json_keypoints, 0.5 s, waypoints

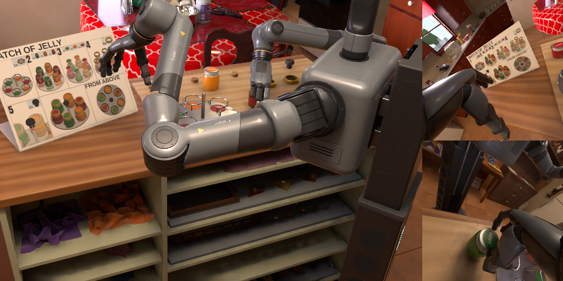R 371 -231 87, 1 0 -100, -39 92 0, 26, tips 17 18 107, 27 76 109, 6 44 66, -13 42 58. L 578 185 287, 0 0 -100, -100 0 0, 96, tips 17 13 122, 29 -106 123, 6 -107 125, -18 -107 121. Base. Camera -217 1118 870, 42 -73 -54, -85 -52 4
{"right": {"points": [370.5, -231.3, 207.1, 380.3, -252.3, 87.1, 362.3, -210.0, 87.0], "thumb": [16.6, 17.7, 107.3], "index": [26.7, 76.0, 108.8], "middle": [5.6, 44.1, 65.7], "ring": [-13.4, 41.9, 58.3]}, "left": {"points": [577.9, 184.5, 407.0, 519.8, 184.5, 287.0, 635.8, 184.5, 286.9], "thumb": [16.9, 12.6, 122.0], "index": [29.1, -106.0, 123.5], "middle": [5.6, -106.9, 124.6], "ring": [-18.0, -107.0, 121.0]}, "base": [0.0, 0.0, 0.000]}

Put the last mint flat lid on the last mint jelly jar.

{"right": {"points": [370.5, -232.4, 213.5, 381.6, -255.9, 93.6, 361.5, -208.6, 93.5], "thumb": [16.8, 12.0, 112.1], "index": [26.6, 79.8, 113.0], "middle": [5.6, 43.6, 72.8], "ring": [-13.4, 40.9, 63.5]}, "left": {"points": [577.8, 184.4, 407.2, 519.7, 184.4, 287.2, 635.7, 184.4, 287.2]}, "base": [0.0, 0.0, -0.001]}
